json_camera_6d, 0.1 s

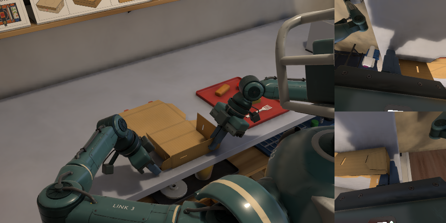R 134 100 1227, -51 80 31, 54 58 -61, 1. L -33 165 1152, 51 59 63, -39 -50 78, 0. Base. Camera 789, 0 -84 -55
{"right": {"position": [0.134, 0.100, 1.227], "rotation": [0.669, 0.141, 0.729, 0.542, 0.578, -0.609], "gripper": 0.001}, "left": {"position": [-0.033, 0.165, 1.152], "rotation": [-0.769, 0.639, 0.027, -0.388, -0.499, 0.775], "gripper": 0.000}, "base": [0.000, 0.000, 0.000]}

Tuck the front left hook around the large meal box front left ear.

{"right": {"position": [0.132, 0.102, 1.226], "rotation": [0.669, 0.143, 0.729, 0.541, 0.579, -0.610], "gripper": 0.000}, "left": {"position": [-0.025, 0.165, 1.152], "rotation": [-0.799, 0.590, 0.113, -0.272, -0.523, 0.807], "gripper": 0.000}, "base": [0.000, 0.000, 0.000]}
